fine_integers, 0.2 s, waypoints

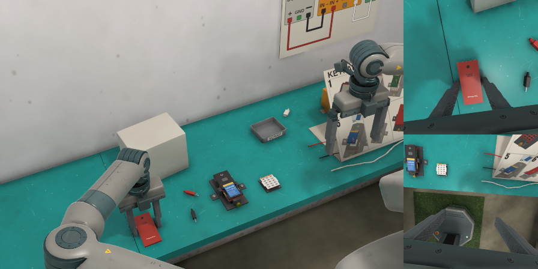R 495 -166 236, 0 0 -100, 0 -100 0, 128. L 613 403 12, 0 0 -100, 7 -100 0, 61. Camera -277 481 1097, 73 -22 -65, -33 -94 -6
49541,-16633,23565,31402,-13,-42,12800,61257,40313,1243,-31371,-1083,13,6061

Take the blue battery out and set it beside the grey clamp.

49533,-16616,23573,31409,-14,-25,12800,61319,39774,4057,-31363,-1083,-21,6061
